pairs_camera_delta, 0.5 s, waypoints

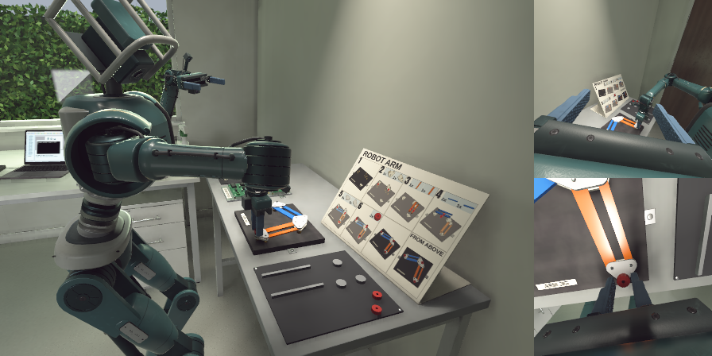R -29 156 908, -2 94 35, 37 33 -87, 28. L -207 -342 1080, 80 29 -53, -61 38 -70, 110. Base. Camera 523, 2 -93 -36

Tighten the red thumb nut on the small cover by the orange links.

R: rotation rx=+1.2 ry=-60.0 rz=-22.8 | L: position x=+0 y=+0 z=+0 | base forward=+0 left=+0 turn_left=+0.0
